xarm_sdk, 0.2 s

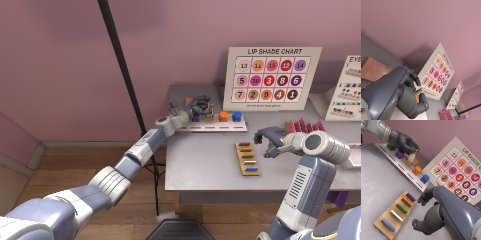R 404 -310 97, -1 0 -100, 98 19 -1, 43, tips 14 18 124, 23 76 125, 7 76 126, -10 40 66, -21 39 60. L 607 -146 114, -2 -100 1, -100 2 6, 9, tips 18 -29 106, 18 -64 108, 7 -43 72, -10 -40 64, -22 -39 57. Base. Head 0 53. Camera 108 -1 663, 60 0 -80, 0 -100 0
right.set_servo_cartesian([404.2, -309.7, 96.7, -179.6, 0.0, 101.0])
right.set_gripper_position(378)
right.move_thumb(14.4, 18.4, 124.0)
right.move_index(23.4, 76.0, 125.2)
right.move_middle(6.6, 76.3, 125.8)
right.move_ring(-9.7, 40.3, 66.2)
right.move_little(-21.4, 38.8, 59.9)
left.set_servo_cartesian([607.1, -146.1, 113.9, 78.3, -86.6, 10.7])
left.set_gripper_position(83)
left.move_thumb(17.7, -29.3, 106.2)
left.move_index(18.0, -64.4, 107.9)
left.move_middle(6.6, -43.0, 72.5)
left.move_ring(-10.2, -40.5, 63.6)
left.move_little(-21.9, -39.4, 57.4)
base.move(0.0, 0.0, 0.0)
head.move(0.1, 52.7)

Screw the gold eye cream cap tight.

right.set_servo_cartesian([404.1, -309.5, 96.8, -179.6, 0.0, 101.0])
right.set_gripper_position(382)
right.move_thumb(13.9, 18.1, 124.0)
right.move_middle(6.6, 76.2, 125.9)
right.move_ring(-9.7, 40.4, 65.7)
right.move_little(-21.2, 38.8, 60.0)
left.set_servo_cartesian([607.2, -145.9, 114.8, 117.0, -86.5, -27.9])
left.set_gripper_position(72)
left.move_thumb(17.7, -30.2, 106.6)
left.move_index(18.1, -63.2, 107.9)
left.move_middle(6.6, -43.2, 73.6)
left.move_ring(-10.2, -40.3, 65.4)
left.move_little(-21.1, -39.2, 59.0)
base.move(0.1, -0.1, 0.0)
